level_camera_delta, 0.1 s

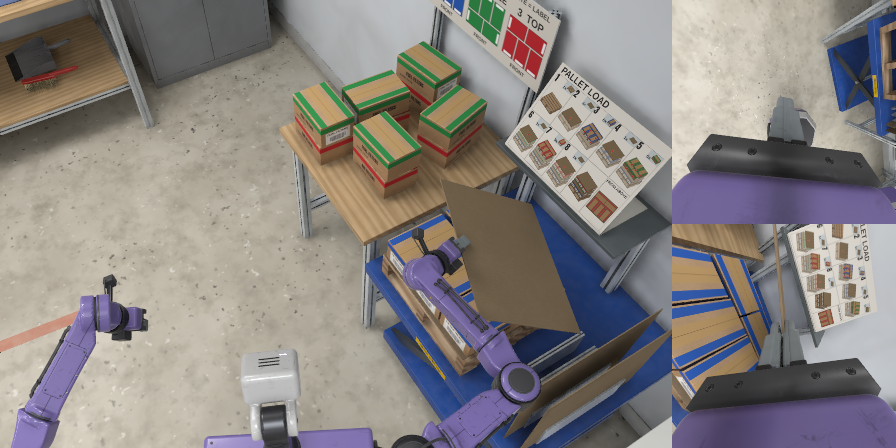R 317 1362 948, 62 36 69, 44 -89 7, 7. L -493 1352 706, 17 92 35, 98 -17 -1, 0. Base. Camera 1705, -1 80 60, 100 2 0

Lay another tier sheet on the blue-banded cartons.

R470557499504488483494 L500500500500500500501 B500500500
